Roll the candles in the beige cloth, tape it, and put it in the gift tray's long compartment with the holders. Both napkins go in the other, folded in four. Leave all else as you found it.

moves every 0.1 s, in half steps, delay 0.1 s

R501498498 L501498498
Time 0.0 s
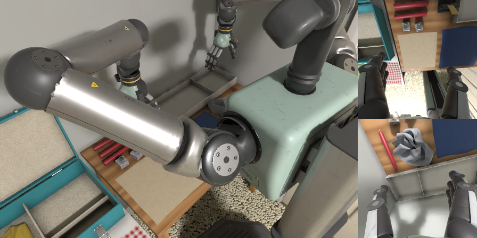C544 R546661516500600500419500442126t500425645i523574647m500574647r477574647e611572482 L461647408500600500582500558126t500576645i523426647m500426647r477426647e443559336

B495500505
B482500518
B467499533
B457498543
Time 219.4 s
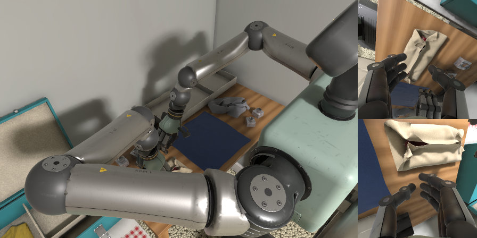C544 R479702420471592474434461436008t500487644i523512646m500513646r477512647e566606463 L472696384500599513412494548046t500533645i523469647m500469647r477469647e446595311

R495500507497500500500t500502500i500498500m500499500r500498500 L510496502498520504500i500499500m500499500r500499500
R495500507t500501500i500498500m500498500r500498500 L508498500497516503500
R498500504499500501500t500504500i500495500m500495500r500495500 L507498502499510501500i500499500m500499500r500499500
R500498503i500495500 L506498500499508501500
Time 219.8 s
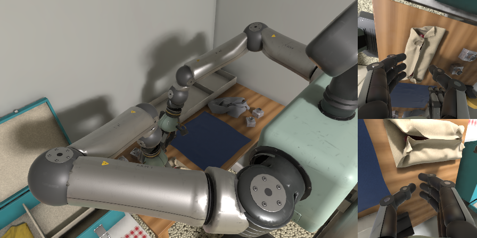C544 R478702423471592473434460436006t500488644i523511647m500512646r477510646e566607463 L473695385499599511421493561048t500534645i523468647m500468647r477468647e446594314

Rt500503500i500495500m500496500r500495500
Rt500504501i500496500m500495500 L503498500
Rt500501500i500499500m500499500r500499500
Rt500504498i500498499m500498499r500498499
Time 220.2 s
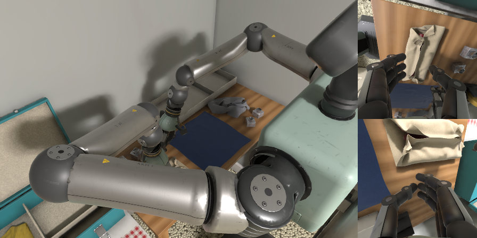C544 R477702423471591472434459437000t500491644i523506647m500508646r477506647e566607463 L474695385499599511423493564049t500534645i523467647m500468647r477468647e446594315

Rt500508496i500495498m500495498r500495498
Rt500511495i500494497m500493497r500494497 L506498500t500499500i500501500m500501500r500501500
Rt500504499i500498500m500496499r500498500 L508500503501502499500
Rt500501500i500501501m500497499r500501501 L517502507t500498500e502500514
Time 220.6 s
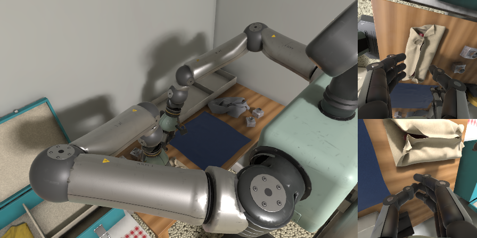C544 R477702423471591472434460436000t500495643i523500645m500508647r477500645e566607463 L474695385499599511423493564048t500534645i523468647m500468647r477468647e446594316

L523504511500504497500t500494499i500503499m500503499r500503499e502498520
L530506516500506494500t500499500i500501500m500501500r500501500e502500523
L534508517502506493500t500496499i500503500m500502500r500503500
L539510519502506493500t500499500i500501500r500501500
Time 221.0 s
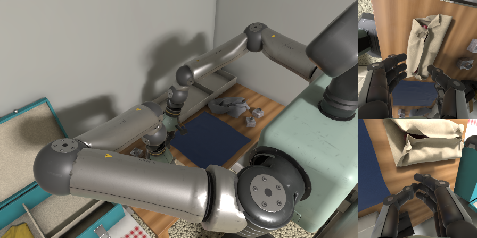C544 R477702423471591472434460436000t500494644i523502646m500508647r477502646e566608463 L479697388503599511425495566044t500531645i523469646m500469646r477469646e446594319

L541510519502506493500t500498500
L541512519502506493500t500495500i500502500m500503500r500502500
L539512519500506494500t500501500i500500501m500500501r500499500
L536514519500506494500t500497500i500502500m500502500r500502500
